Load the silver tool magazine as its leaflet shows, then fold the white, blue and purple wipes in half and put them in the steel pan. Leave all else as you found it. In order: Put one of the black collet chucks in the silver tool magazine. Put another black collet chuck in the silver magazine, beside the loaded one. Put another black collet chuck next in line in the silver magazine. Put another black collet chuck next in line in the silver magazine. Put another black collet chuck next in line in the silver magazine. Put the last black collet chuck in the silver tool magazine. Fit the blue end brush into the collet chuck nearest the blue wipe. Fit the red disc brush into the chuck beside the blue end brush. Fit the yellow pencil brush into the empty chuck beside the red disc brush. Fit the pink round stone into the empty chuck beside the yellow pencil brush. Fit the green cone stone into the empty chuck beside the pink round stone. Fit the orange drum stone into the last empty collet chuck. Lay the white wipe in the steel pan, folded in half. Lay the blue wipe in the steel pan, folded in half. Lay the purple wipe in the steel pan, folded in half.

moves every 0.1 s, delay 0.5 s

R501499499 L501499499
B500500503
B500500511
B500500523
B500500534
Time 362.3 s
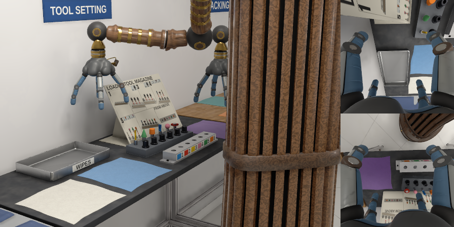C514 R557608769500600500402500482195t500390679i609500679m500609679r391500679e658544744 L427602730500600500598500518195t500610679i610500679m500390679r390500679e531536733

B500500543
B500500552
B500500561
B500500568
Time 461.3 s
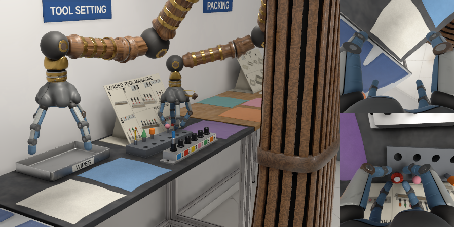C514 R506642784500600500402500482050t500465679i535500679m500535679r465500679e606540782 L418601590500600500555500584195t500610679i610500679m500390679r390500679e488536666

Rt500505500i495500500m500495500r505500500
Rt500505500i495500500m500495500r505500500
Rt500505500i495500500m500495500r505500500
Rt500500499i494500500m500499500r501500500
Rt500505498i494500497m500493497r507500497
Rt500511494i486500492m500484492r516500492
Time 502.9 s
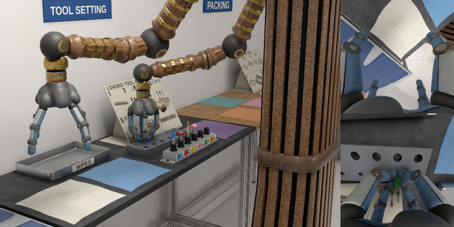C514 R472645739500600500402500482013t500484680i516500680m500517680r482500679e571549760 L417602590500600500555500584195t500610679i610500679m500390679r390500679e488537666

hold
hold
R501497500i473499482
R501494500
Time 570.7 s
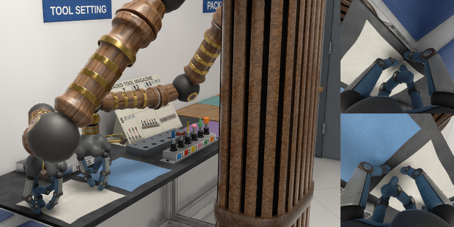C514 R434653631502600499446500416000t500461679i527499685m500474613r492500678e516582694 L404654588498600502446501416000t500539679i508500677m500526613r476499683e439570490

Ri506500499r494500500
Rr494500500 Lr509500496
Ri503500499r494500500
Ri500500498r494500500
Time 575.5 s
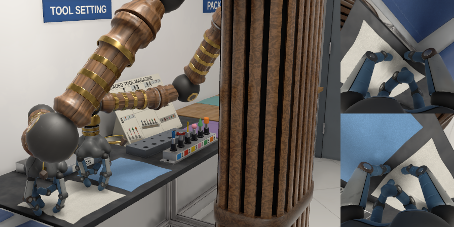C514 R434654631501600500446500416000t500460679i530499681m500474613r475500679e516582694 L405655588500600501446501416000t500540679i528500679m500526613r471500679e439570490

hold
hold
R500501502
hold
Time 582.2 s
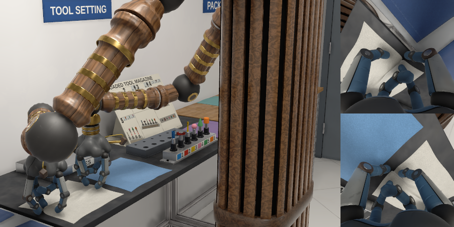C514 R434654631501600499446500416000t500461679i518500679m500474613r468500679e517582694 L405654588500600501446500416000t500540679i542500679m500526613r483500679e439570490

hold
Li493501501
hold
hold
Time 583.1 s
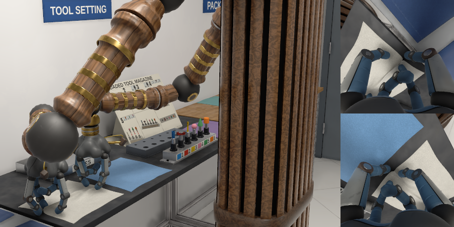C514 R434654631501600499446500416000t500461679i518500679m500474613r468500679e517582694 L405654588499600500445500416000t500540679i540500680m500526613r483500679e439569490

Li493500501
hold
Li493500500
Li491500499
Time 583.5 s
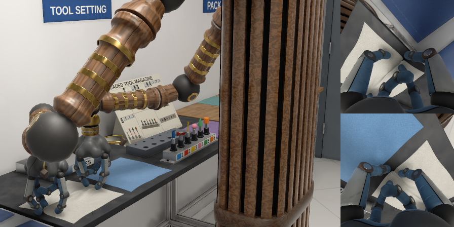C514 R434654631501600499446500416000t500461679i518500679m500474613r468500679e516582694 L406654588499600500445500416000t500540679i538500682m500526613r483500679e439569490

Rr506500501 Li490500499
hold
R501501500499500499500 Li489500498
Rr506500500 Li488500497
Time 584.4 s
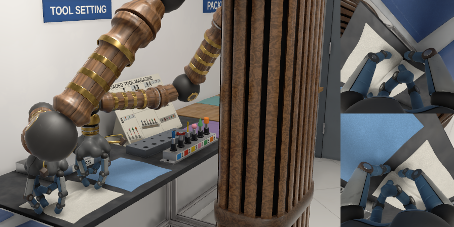C514 R433654631501600499445500416000t500461679i518500679m500474613r470500681e516582694 L406653588500600499445500416000t500540679i536500685m500526613r483500679e438569490

Rr508500499
Rr509500498
Rr510500497
Rr511500496
hold
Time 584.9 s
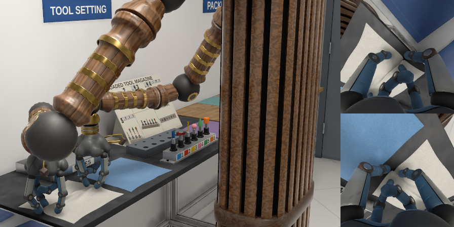C514 R433654632501600499445499416000t500461679i518500679m500474613r472500682e516582694 L406653588501600499445500416000t500540679i535500685m500526613r483500679e438569491

Rr509500497
Rr506500498
Rr505500498
L498505501
hold
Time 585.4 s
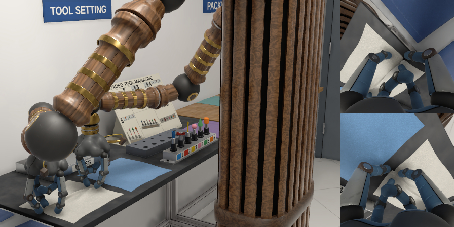C514 R433654632501600499445500416000t500461679i518500679m500474613r477500682e516582694 L406653588501600499445500416000t500540679i535500685m500526613r483500679e438569491

R502500500500500500500 L498504501
hold
R501500500
hold
hold
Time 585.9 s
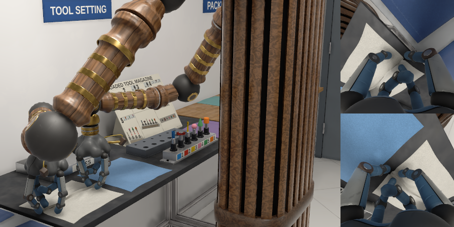C514 R434654631502600499446500416000t500461679i518500679m500474613r483500680e516582694 L406653588501600499445500416000t500540679i535500685m500526613r483500679e438569490

hold
hold
hold
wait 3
L499503501
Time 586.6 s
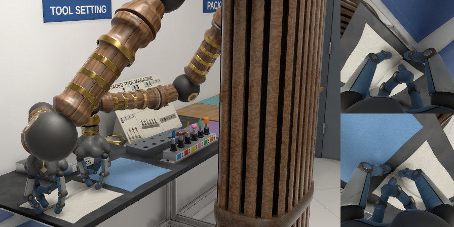C514 R434654631502600499446500416000t500461679i517500679m500474613r485500679e516582694 L406653588500600499445500416000t500540679i535500685m500526613r483500679e438569490

hold
L500503501i487500496
Li488500496
Li487500495
Li491500496
Li497500499
Li501500500
Li502500501
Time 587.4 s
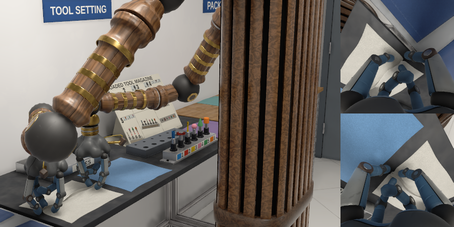C514 R433654631502600499446500416000t500461679i518500679m500474613r485500679e516582694 L405654588499600500445500416000t500540679i522500682m500526613r483500679e438569490

Li488500494r508500498
Li488500494r510500496
Li489500494r510500496
Lr511500495
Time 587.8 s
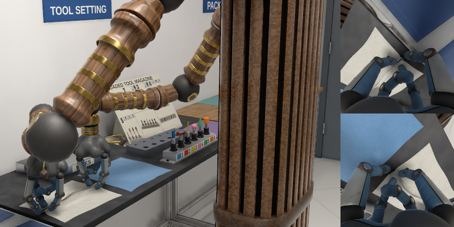C514 R434654631502600499445500416000t500461679i517500679m500474613r485500679e517582694 L405654588498600501445500416000t500540679i513500678m500526613r483500679e439569490

hold
Lr512500494
Lr511500494
hold
hold
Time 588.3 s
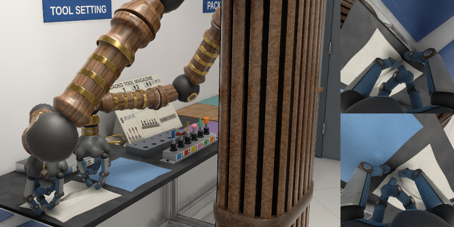C514 R434654631502600499446500416000t500461679i517500679m500474613r485500679e517582694 L405654588498600501445500416000t500540679i507499675m500526613r488500678e439569490

hold
Ri491500496r510500495
hold
Ri491500496r510500495
Ri492500496r508500496
Ri491500496
hold
Ri491500496r507500496
Ri490500495
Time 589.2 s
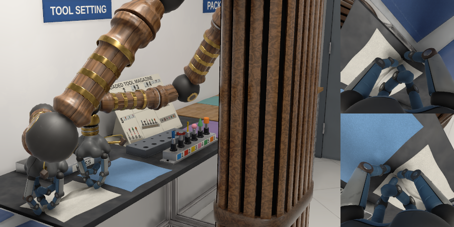C514 R434654631502600499446500416000t500461679i511500677m500474613r492500676e517582694 L405654588498600501445500416000t500540679i508499676m500526613r489500678e439569490

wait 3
R501498500 L501498500
R501496500 L501496500
R501494501 L501494500
R501493501 L501493501
R502492500 L501492501
R502491500 L502491500500500499500
R501491500501500501500 L501491500
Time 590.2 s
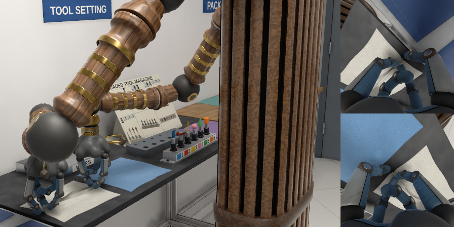C514 R434654631502600499446500416000t500461679i510500677m500474613r491500677e516582694 L405654588498600501445500416000t500540679i508499676m500526613r489500678e439569490

R501491500 L501491500
R501491500 L502491501
R501490500 L502491501
R501491500 L501491500
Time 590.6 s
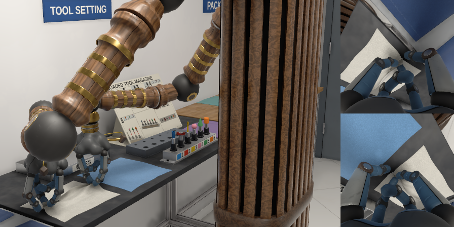C514 R434651631502600499446500416000t500461679i510500677m500474613r491500677e516582695 L405651588498600501445500416000t500540679i508499676m500526613r489500678e438568489

R501491500 L500491500499500499500
R502492500 L501492500
R502493500 L501493500
R501494500500500501500 L501494500
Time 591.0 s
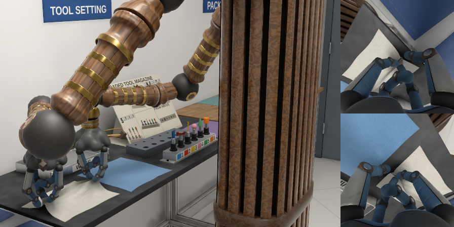C514 R433647631501600500445500416000t500461679i510500677m500474613r491500677e515581695 L405647588499600501445500416000t500540679i508499676m500526613r489500678e437567489

R501495500 L502495500
hold
hold
R501499501
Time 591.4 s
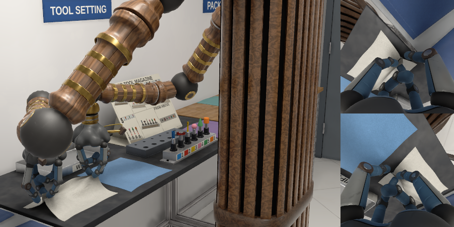C514 R433644631501600500445500416000t500461679i510500677m500474613r491500677e515581696 L405644588500600500445500416000t500540679i508499676m500526613r489500678e436567489

hold
hold
hold
hold
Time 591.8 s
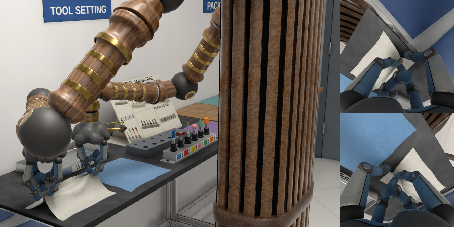C514 R433642631500600500445500416000t500461679i510500677m500474613r491500677e515581696 L405642588500600500445500416000t500540679i508499676m500526613r489500678e436566489

hold
hold
hold
hold
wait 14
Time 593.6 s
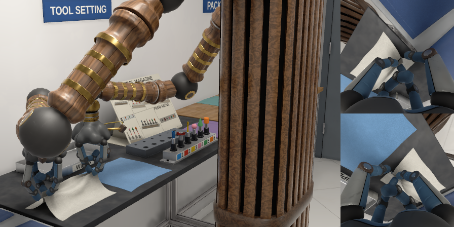C514 R433642631500600500445500416000t500461679i510500677m500474613r491500677e515580696 L405642588500600500445500416000t500540679i508499676m500526613r489500678e436566489

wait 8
R502497500 L501496500
R502494500 L501494500
R501492500 L501492501
R501491500 L501490501
R501489501 L502488500
R501487501 L502487500
R502486500 L502486500
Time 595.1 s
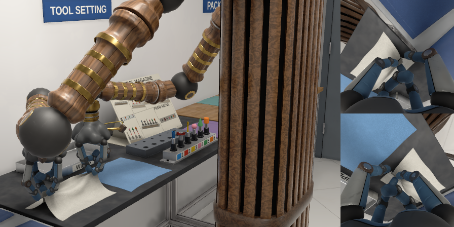C514 R433641631500600500445500416000t500461679i510500677m500474613r491500677e515580696 L405642588500600500445500416000t500540679i508499676m500526613r489500678e436566488

R502485500e492494503 L501485501e498500502
R501483500 L501483501
R501482500 L501482500
R501481501e488488508 L501481500
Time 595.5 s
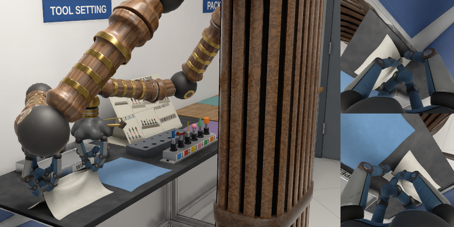C514 R433638631500600500445500416000t500461679i510500677m500474613r491500677e514580697 L405638588500600500445500416000t500540679i508499676m500526613r489500678e435565488

R502480502e484480515 L502480501
R503480505e485477519 L503480505
R504481508e488477521 L504481509e483489506
R506486515e494478524 L506487514e476484508
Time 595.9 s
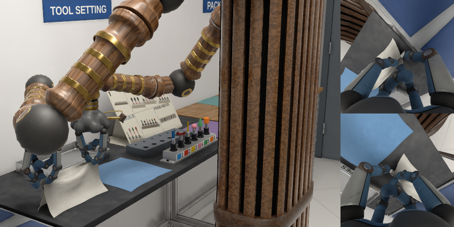C514 R433630631500600500445500416000t500461679i510500677m500474613r491500677e511577698 L405631588500600500445500416000t500540679i508499676m500526613r489500678e434564488

R508492520e500479525 L508492519e479491514
R509497522e507487521 L510496522
R510498523e513495516 L510498523
R510499524e515498514 L510499524
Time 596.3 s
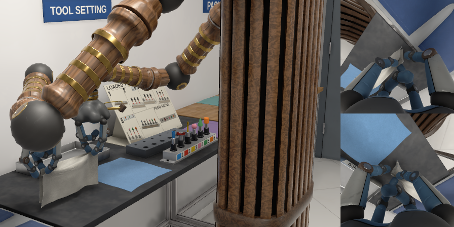C514 R434623632500600500445500416000t500461679i510500677m500474613r491500677e507571704 L405623589500600500445500416000t500540679i508499676m500526613r489500678e432563489

R510500524 L510499523e484497522
R509499524 L510500523e478488520
R509499524 L509500524e482492522
R510500524 L510499525
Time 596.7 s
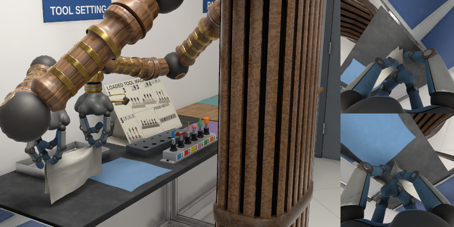C514 R437619641500600500446500416000t500461679i510500677m500474613r491500677e510563716 L409619598500600500445500416000t500540679i508499676m500526613r489500678e423560496

R510499524 L510498524
R510499524 L510499523
R510500524 L510499523
R510500523 L510499523
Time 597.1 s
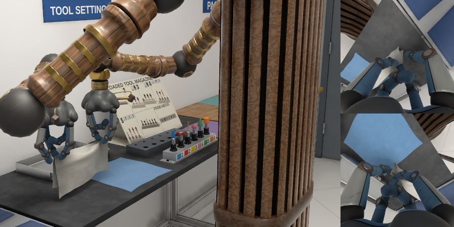C514 R441619651500600499445499416000t500461679i510500677m500474613r491500677e518562722 L413619608500600500445500416000t500540679i508499676m500526613r489500678e416558506

R509499523 L509500523
R508499523 L509500522
R508499522 L509499522
R509499521 L509499521
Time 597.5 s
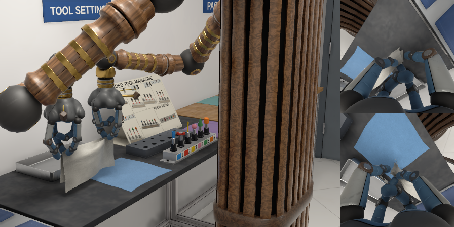C514 R445619662500600499446499416000t500461679i510500677m500474613r491500677e527561727 L416619618500600500445500416000t500540679i508499676m500526613r489500678e413560517

R509499520 L508499520
R507500519 L507500519
R505500519 L506500518
R502500518 L503500517
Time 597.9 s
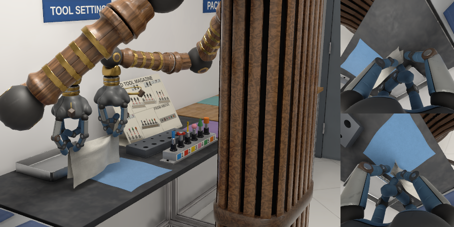C514 R448619671500600499446499416000t500461679i510500677m500474613r491500677e533560731 L420619627500600500445500416000t500540679i508499676m500526613r489500678e412561525

R499501516 L498501516
R495502513 L494501514
R491501511 L492502511
R490501508 L491502508
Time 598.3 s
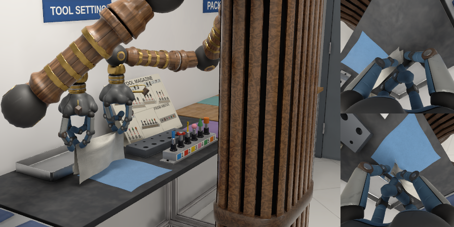C514 R451619680500600499446499416000t500461679i510500677m500474613r491500677e540558734 L423619637500600500445500416000t500540679i508499676m500526613r489500678e411562534

R491502506 L490501506
R492501505 L491501504
R493500504 L493501503
R495501503e493496502 L495501503
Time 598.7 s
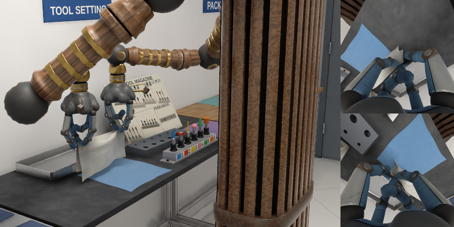C514 R451620687500600499446499416000t500461679i510500677m500474613r491500677e543557736 L422620644500600499445500416000t500540679i508499676m500526613r489500678e410562542

R496501502 L496500502e496496504
hold
L500499500
hold
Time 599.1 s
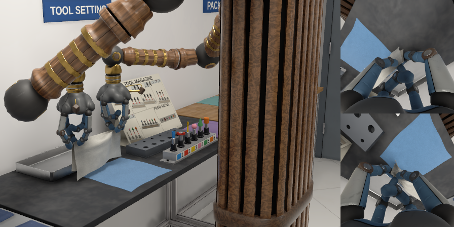C514 R446621691500600499446500416000t500461679i510500677m500474613r491500677e540555736 L418621648500600500445500416000t500540679i508499676m500526613r489500678e409561545

hold
hold
hold
R500499499
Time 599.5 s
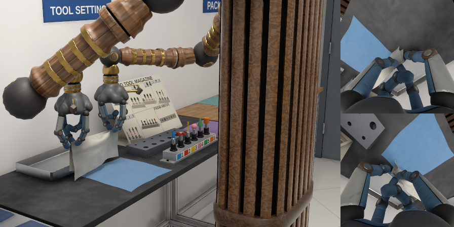C514 R444621692500600499445500416000t500461679i510500677m500474613r491500677e538554737 L416621649500600500445500416000t500540679i508499676m500526613r489500678e408560545

R500499498 L500500498
hold
hold
hold
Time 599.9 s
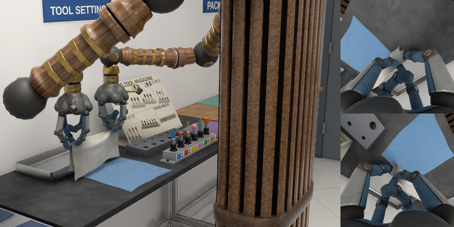C514 R444621692500600500445500416000t500461679i510500677m500474613r491500677e539554737 L416621649500600500445500416000t500540679i509499676m500526613r489500678e408560545

hold
hold
hold
hold
